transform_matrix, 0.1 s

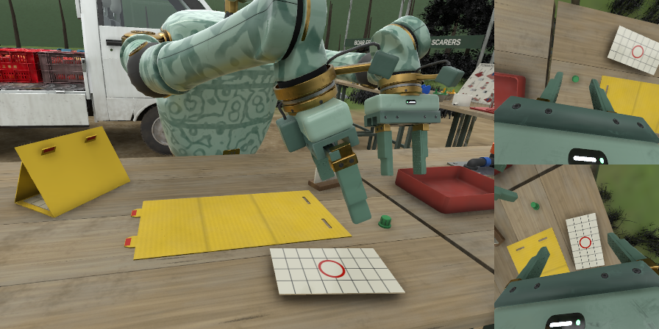R 738 -140 130, 19 38 -90, 90 -43 1, 110. L 703 47 116, 35 -11 -93, -33 -94 -1, 51. Base. Camera 984 -427 294, -80 48 -36, 49 87 5
right matrix: 0.388 0.901 0.192 0.738 0.815 -0.433 0.384 -0.140 0.429 0.007 -0.903 0.130; gripper: 0.110
left matrix: 0.875 -0.331 0.354 0.703 -0.311 -0.944 -0.112 0.047 0.371 -0.012 -0.929 0.116; gripper: 0.051
base: 0.000 0.000 0.000

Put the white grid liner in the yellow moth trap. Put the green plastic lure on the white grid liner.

right matrix: 0.389 0.902 0.188 0.739 0.817 -0.433 0.381 -0.141 0.425 0.005 -0.905 0.108
left matrix: 0.878 -0.330 0.348 0.704 -0.312 -0.944 -0.110 0.047 0.364 -0.012 -0.931 0.093
